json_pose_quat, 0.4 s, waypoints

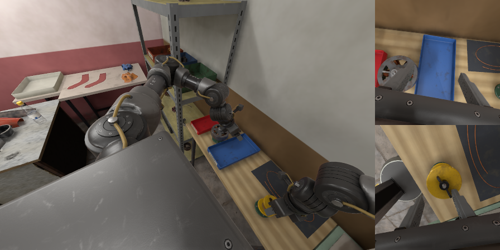R 433 -50 943, 0 0 -100, 94 -35 0, 56. L 545 283 1019, 57 -16 -81, -27 -96 0, 89. Base. Camera 95 65 1532, 38 57 -73, 83 -55 0
{"right": {"position": [0.433, -0.050, 0.943], "rotation": [0.001, 0.823, 0.568, 0.001], "gripper": 0.056}, "left": {"position": [0.545, 0.283, 1.019], "rotation": [0.041, 0.942, -0.130, 0.306], "gripper": 0.089}, "base": [0.000, 0.000, 0.000]}

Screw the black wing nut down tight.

{"right": {"position": [0.454, -0.042, 0.942], "rotation": [0.002, 0.826, 0.564, 0.000], "gripper": 0.040}, "left": {"position": [0.545, 0.283, 1.018]}}
